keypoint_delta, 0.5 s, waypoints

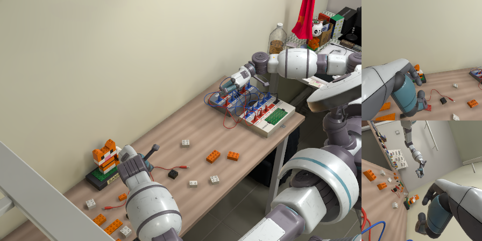R 165 1397 1667, -77 61 -18, -30 -59 -75, 13, tips 24 34 133, 26 82 135, 8 54 93. L -150 1283 1154, 39 82 43, 74 0 -67, 6, tips 24 -40 133, 26 -77 135, 9 -55 93. Camera 1560, -1 68 73, 100 1 0

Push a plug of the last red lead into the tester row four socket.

R352488343534529489505516516t500500500i500500500m500500500 L500500500503500496496500502t500501500i500500500m500500500
